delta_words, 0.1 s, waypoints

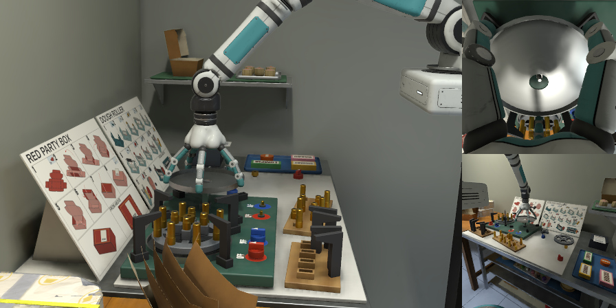R -60 406 1383, 0 100 0, 51 0 -86, 158, tips 0 -100 140, 95 -31 140, 59 81 140, -59 81 140, -95 -31 140. Base. Camera 525, 0 24 97, 100 -2 0

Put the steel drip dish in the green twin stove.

R right 1 down 48 near 1t500521507i468511510m480473510r519472510l532511510 B500499500
